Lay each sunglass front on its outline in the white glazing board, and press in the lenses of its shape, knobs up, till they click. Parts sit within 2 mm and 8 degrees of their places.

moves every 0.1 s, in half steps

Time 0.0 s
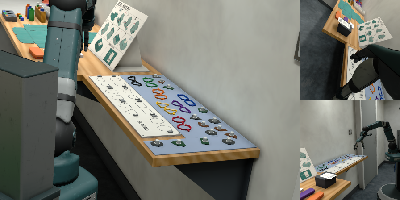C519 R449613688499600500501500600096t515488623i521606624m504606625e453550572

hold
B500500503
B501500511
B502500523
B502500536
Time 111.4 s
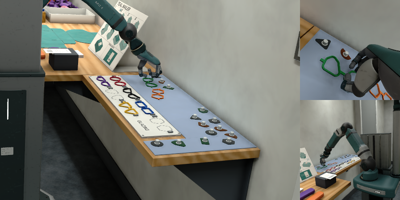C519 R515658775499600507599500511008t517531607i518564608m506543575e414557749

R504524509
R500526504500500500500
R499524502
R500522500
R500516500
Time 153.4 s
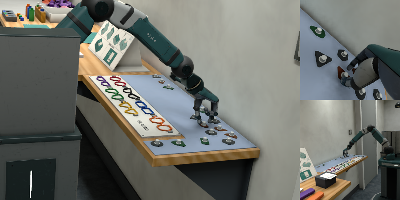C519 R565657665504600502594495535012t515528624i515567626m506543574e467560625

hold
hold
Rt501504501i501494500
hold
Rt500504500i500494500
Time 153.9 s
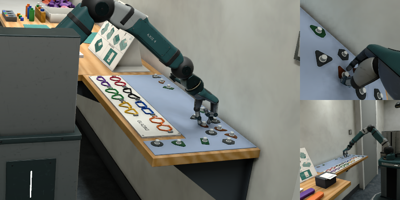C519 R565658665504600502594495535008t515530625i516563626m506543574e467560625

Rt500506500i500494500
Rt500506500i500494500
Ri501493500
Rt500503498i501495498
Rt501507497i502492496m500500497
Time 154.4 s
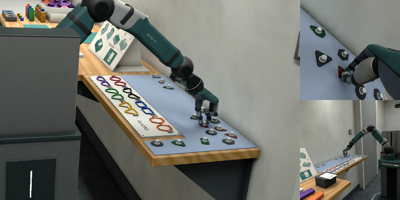C519 R565657665504600502594495535002t515533625i516558627m506543574e467560625

R500500500t501508497
R500490500t501511497i501491497m500500497
R498480499m500500497
R496468495
R491460488t501509498m500500497
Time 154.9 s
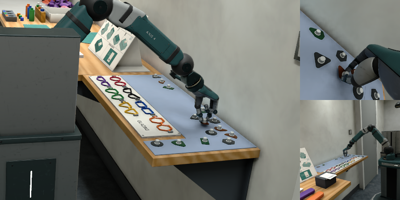C519 R565654665504600502594495535001t515534624i516558626m506544570e465558624

R475470471500504500500
R460484453500506500500m500500497
R443492436500508500500
R432498422499510502500m500500497
R427500415499512502500
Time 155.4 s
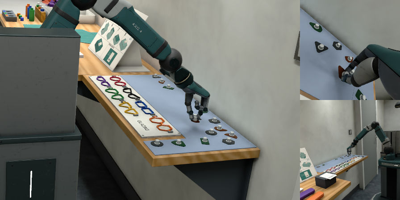C519 R553649652505600501596495529002t515534625i516557626m506544566e453550617

R427500415500512500500
R432500420500512500500m500501498
R440500429499512502500
R459500448499510502500
R477500468499506502500
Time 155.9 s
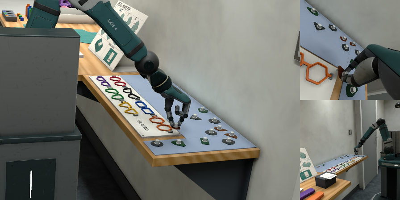C519 R536649633505600501598495519002t515534625i516557626m506545564e438544610

R490500482
hold
hold
hold
hold
hold
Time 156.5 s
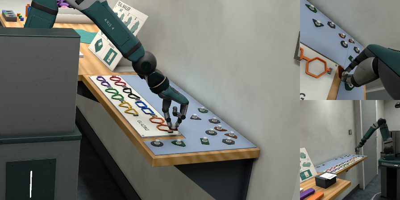C519 R535649631504600501598496518002t515534625i516557626m506545564e437543610

B505500500
B513500500
B523500500
B532500500
B540500500
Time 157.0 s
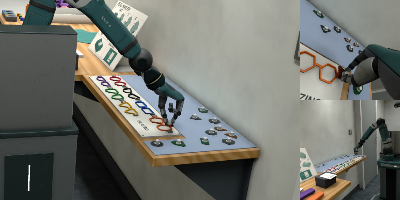C519 R531649641504600501598496518002t515534625i516557626m506545564e434543618

B547500500
B554500500
B560500500
B565500500
B568500500
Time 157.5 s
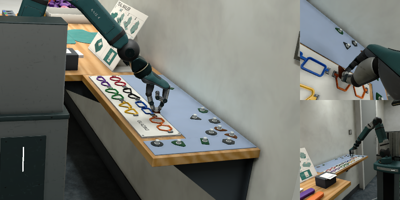C519 R520649670504600501598496518002t515534625i516557626m506545564e423543645

B570500500
B571500500
B570500500
B569500500
B565500500
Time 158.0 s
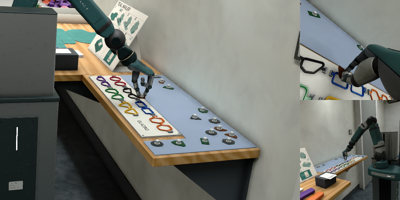C519 R507649705504600501598496518002t515534625i516557626m506545564e410543680

B561500500
B556500500
B550500500
B542500500
B533500500
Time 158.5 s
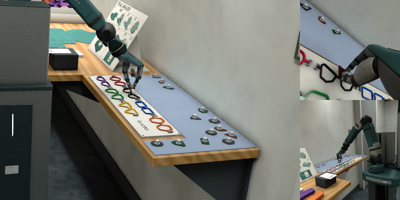C519 R497649730504600500598496518002t515534625i516557626m506545564e399543707

B524500500
B515500500
B507500500
hold
hold
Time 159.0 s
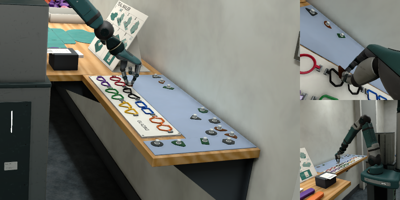C519 R495649735504600501598496518002t515534625i516557626m506545564e397543714

hold
hold
R496504502
R491510504
R490520506
R495524504
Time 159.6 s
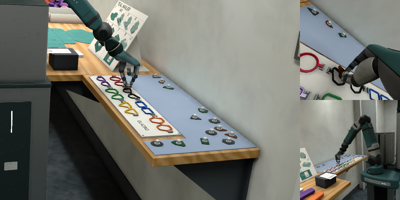C519 R494652735504600501598496518002t515534625i516557626m506545564e397544714

R499524502500500500500
R499518502
R500510500
R500504500t501507498i501494498
Rt500502499i500498499
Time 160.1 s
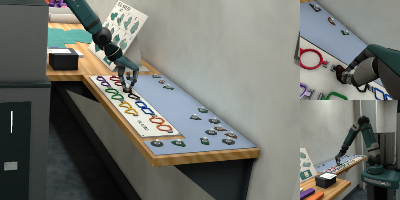C519 R493656736504600501598496518002t515534625i516557626m506545564e400544714

Rt500499500i500501500
R500500500t500497500i500503500
Rt500495500i499505500
Rt500493500i499508500m500500502
Rt500496500i499506500m500499507
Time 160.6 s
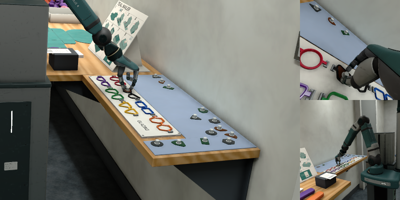C519 R493656736504600501598496518010t515529625i515563626m506545564e400544714

Ri500503500
Rt500501500m500500503
Rm500500502
Rm500500502
R500494500
R500486500m500500502
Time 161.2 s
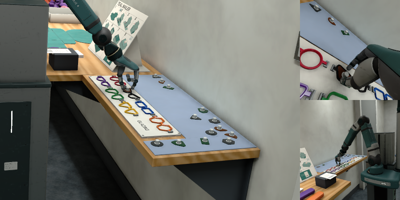C519 R493655736504600501598496518012t515528625i515566626m506544571e400544714

R504480500m500500502
R511480502m500500502
R520486502m500500502
R525496501
R521502501
